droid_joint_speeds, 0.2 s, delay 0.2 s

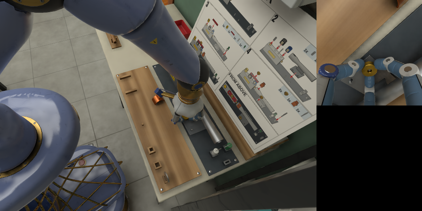R joints 24 43 6 103 -2 27 -23, 529 -152 16, 12 1 -99, 99 8 12, 19, tips 0 -18 146, 16 9 145, -15 9 147. Torso joints 542. Base. Camera 278 -332 593, 29 40 -87, 82 -57 2

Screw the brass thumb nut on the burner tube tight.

[-0.31, -0.01, -0.32, 0.00, 0.22, -0.02, 0.71, 0.98, 0.000, -0.007, 0.003, 0.009, 0.003, 0.009, -0.012, 0.001, 0.009, 0.000, 0.000, 0.000, 0.00]
